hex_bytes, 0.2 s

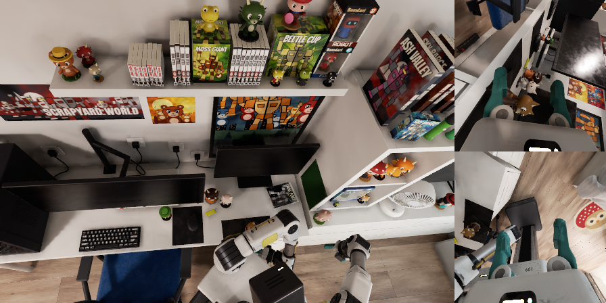R 611 1170 181, 0 100 0, 77 0 -63, 72. L 275 1401 233, -89 26 37, -24 -97 10, 72. Camera 1474, 9 86 50, 99 -10 0

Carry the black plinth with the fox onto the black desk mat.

80080080080080080000090491F71A800800800000
